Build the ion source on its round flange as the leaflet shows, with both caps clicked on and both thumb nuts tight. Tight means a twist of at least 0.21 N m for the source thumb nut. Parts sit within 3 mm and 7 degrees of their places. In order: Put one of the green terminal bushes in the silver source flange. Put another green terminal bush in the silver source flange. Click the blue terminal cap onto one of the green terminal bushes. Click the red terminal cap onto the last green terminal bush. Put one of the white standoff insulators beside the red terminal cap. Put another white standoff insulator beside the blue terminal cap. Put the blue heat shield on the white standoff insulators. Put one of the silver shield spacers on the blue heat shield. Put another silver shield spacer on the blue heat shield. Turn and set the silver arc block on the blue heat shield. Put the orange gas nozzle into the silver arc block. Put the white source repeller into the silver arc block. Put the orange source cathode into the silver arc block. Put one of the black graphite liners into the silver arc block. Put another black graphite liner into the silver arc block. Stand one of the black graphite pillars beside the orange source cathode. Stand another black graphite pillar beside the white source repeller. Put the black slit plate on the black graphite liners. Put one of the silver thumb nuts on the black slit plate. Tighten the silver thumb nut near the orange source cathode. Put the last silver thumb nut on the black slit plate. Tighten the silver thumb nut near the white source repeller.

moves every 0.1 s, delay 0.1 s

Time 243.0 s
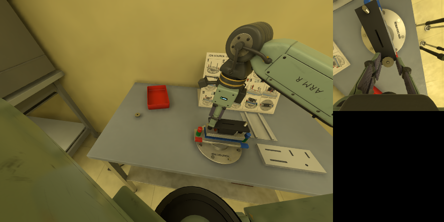C545 R541574317500600500458500409038e591541248 E533545

R500500500500449500500e502504502
R500500500500448500500e502504502
R500500501500449500500e501500498
R500500500500449500500e500500499
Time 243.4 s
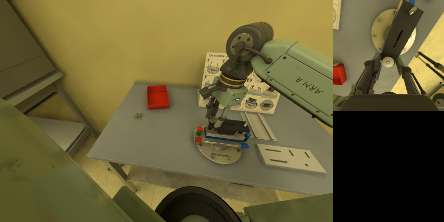C545 R541574317500600500534500406038e591542248 E533545

R500500500500449500500e500500500
R501500501500449500500e500498499
R501500500500449500500e499497498
R500500500500451500500e501503501
